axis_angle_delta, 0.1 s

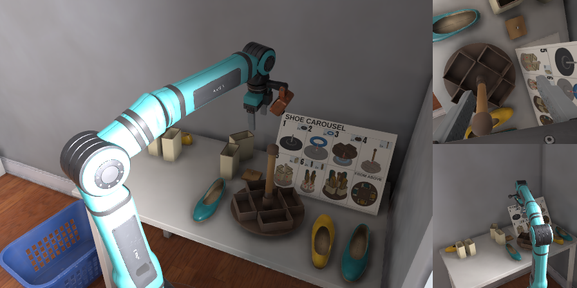R 473 -260 353, 19 -4 -98, 92 -33 19, 78. Camera -599 -334 925, 83 17 -53, 20 -98 0

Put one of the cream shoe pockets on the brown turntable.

position: 3.7 3.3 -4.0; rotation: -0.30 -0.26 0.92 28.6
